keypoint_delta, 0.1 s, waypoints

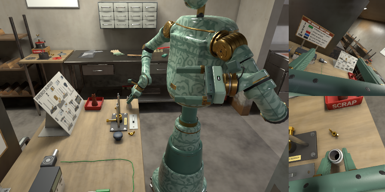R -116 692 1227, -61 79 -5, -10 -1 99, 28. L 106 230 515, -98 7 19, 15 -37 92, 110. Base. Camera 757, 0 47 88, 100 -1 0

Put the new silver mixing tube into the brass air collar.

R531461470497498510499498490 L500500500499500500499500500 B500500500
